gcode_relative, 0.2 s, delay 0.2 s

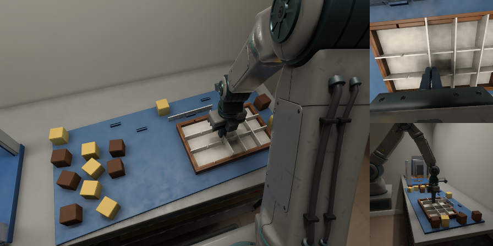R 463 -118 70, 0 -1 -100, 5 -100 0, 2. Base. Camera 130 134 696, 54 -18 -82, -31 -95 1

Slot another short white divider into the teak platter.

G91 G1 X-0.1 Y1.7 Z-1.2 A0.0 B0.0 C0.0 S0.3
